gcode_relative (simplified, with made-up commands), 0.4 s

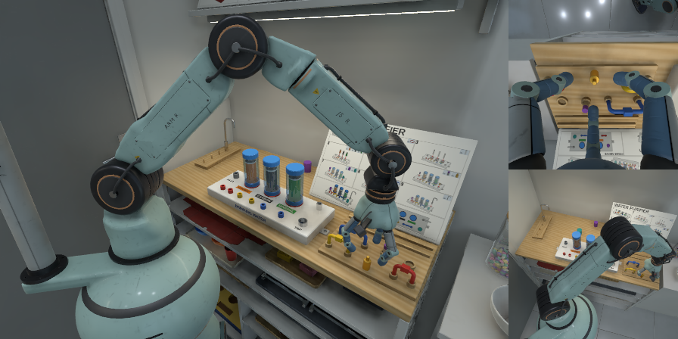R -131 -541 84, 0 -1 -100, 98 19 -1, 64, tips 0 -40 146, 35 20 147, -34 20 147. Base. Camera -599 -226 591, 87 -9 -48, -13 -99 -5

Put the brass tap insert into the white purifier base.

G91 G1 X3.4 Y-0.7 Z-2.1 A0.0 B0.0 C0.0 S28.9
M100 (thumb) 0.0 11.1 -0.9
M100 (index) -11.1 -6.5 -1.9
M100 (middle) 10.5 -6.0 -1.9
